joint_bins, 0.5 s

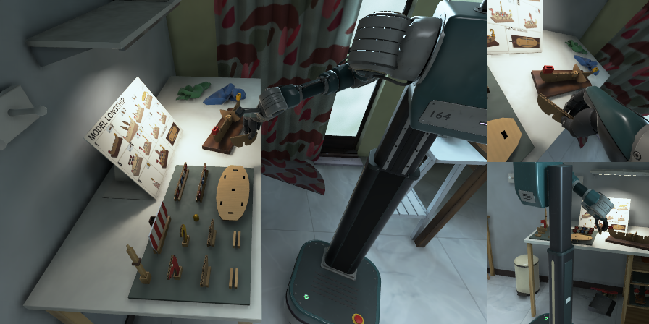R joints -64 -1 55 128 9 -83 97, -75 -492 127, 1 -4 -100, -68 -73 2, 1, tips 17 43 123, 22 59 124, 4 58 122, -12 67 122, -28 69 109. Torso joints 795. Base. Camera 653 -196 695, -68 -30 -67, -41 91 1

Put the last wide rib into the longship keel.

163 155 190 58 143 102 114 0 128 128 128 128 128 128 128 128 128 128 128 128 128 128 128 128 128 128 128
